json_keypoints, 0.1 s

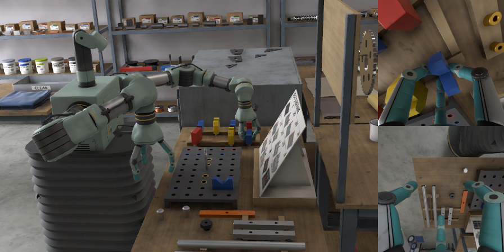R 328 -360 261, 0 0 -100, 50 87 0, 104, tips 0 -60 146, 52 30 147, -52 30 147. L 592 416 37, 4 0 -100, 100 0 4, 28, tips 0 27 146, 14 -10 146, -18 -11 145. Base. Camera 659 -1591 867, -15 92 -35, 99 14 -7
{"right": {"points": [328.2, -360.0, 380.6, 297.4, -413.3, 260.5, 358.7, -306.1, 260.7], "thumb": [0.0, -59.8, 146.4], "index": [51.8, 29.9, 146.7], "middle": [-51.7, 29.9, 146.7]}, "left": {"points": [586.8, 415.4, 157.1, 615.5, 415.6, 38.1, 568.0, 415.7, 36.2], "thumb": [0.0, 26.6, 146.4], "index": [14.1, -10.1, 145.9], "middle": [-18.1, -11.4, 145.5]}, "base": [0.0, 0.0, 0.000]}

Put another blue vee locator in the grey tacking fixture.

{"right": {"points": [328.0, -360.1, 380.6, 297.1, -413.4, 260.5, 358.6, -306.0, 260.8], "thumb": [0.0, -59.9, 146.4], "index": [52.0, 30.2, 146.7], "middle": [-52.0, 30.2, 146.7]}, "left": {"points": [587.1, 415.2, 157.7, 602.6, 415.3, 38.3, 581.5, 415.4, 37.4], "thumb": [0.0, -1.4, 132.0], "index": [-12.4, 7.9, 125.2], "middle": [8.9, 5.6, 126.7]}}
